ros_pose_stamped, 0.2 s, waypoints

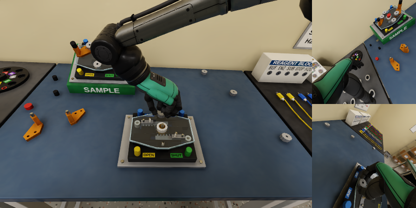R 456 -135 69, 0 -3 -100, -27 -96 3, 21, tips 16 29 124, 23 65 125, 5 64 126, -10 43 56, -22 42 51. L 496 346 154, 0 0 -100, -99 17 0, 96, tips 15 12 123, 21 -106 124, 4 -106 125, -13 -107 122, -28 -104 102. Base. Head -16 32. Camera 176 -24 378, 69 -23 -69, -26 -96 6
right_pose: {position: {x: 0.4559, y: -0.1346, z: 0.0686}, orientation: {x: 0.991, y: -0.135, z: 0.002, w: 0.017}}
right_gripper: {position: 0.0213}
right_thumb: {thumb_x: 0.0157, thumb_y: 0.0285, thumb_z: 0.1244}
right_index: {index_x: 0.0232, index_y: 0.0653, index_z: 0.1249}
right_middle: {middle_x: 0.0055, middle_y: 0.0644, middle_z: 0.1256}
right_ring: {ring_x: -0.0101, ring_y: 0.0429, ring_z: 0.0560}
right_little: {little_x: -0.0218, little_y: 0.0418, little_z: 0.0509}
left_pose: {position: {x: 0.4960, y: 0.3463, z: 0.1539}, orientation: {x: -0.645, y: 0.764, z: 0.001, w: 0.000}}
left_gripper: {position: 0.0960}
left_thumb: {thumb_x: 0.0150, thumb_y: 0.0121, thumb_z: 0.1230}
left_index: {index_x: 0.0211, index_y: -0.1057, index_z: 0.1242}
left_middle: {middle_x: 0.0039, middle_y: -0.1064, middle_z: 0.1255}
left_ring: {ring_x: -0.0125, ring_y: -0.1069, ring_z: 0.1215}
left_little: {little_x: -0.0281, little_y: -0.1044, little_z: 0.1022}
base: {forward: 0.0000, left: 0.0000, turn_left: 0.000}
head: {pan: -0.273, tilt: 0.558}

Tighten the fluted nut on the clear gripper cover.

right_pose: {position: {x: 0.4562, y: -0.1344, z: 0.0682}, orientation: {x: 1.000, y: 0.017, z: 0.000, w: 0.016}}
right_gripper: {position: 0.0243}
right_thumb: {thumb_x: 0.0147, thumb_y: 0.0265, thumb_z: 0.1244}
right_index: {index_x: 0.0233, index_y: 0.0670, index_z: 0.1248}
right_middle: {middle_x: 0.0055, middle_y: 0.0664, middle_z: 0.1256}
right_ring: {ring_x: -0.0102, ring_y: 0.0432, ring_z: 0.0558}
right_little: {little_x: -0.0214, little_y: 0.0419, little_z: 0.0509}
left_pose: {position: {x: 0.4962, y: 0.3461, z: 0.1538}, orientation: {x: -0.645, y: 0.764, z: 0.001, w: 0.000}}
left_thumb: {thumb_x: 0.0150, thumb_y: 0.0120, thumb_z: 0.1231}
left_middle: {middle_x: 0.0039, middle_y: -0.1063, middle_z: 0.1255}
head: {pan: -0.275, tilt: 0.556}
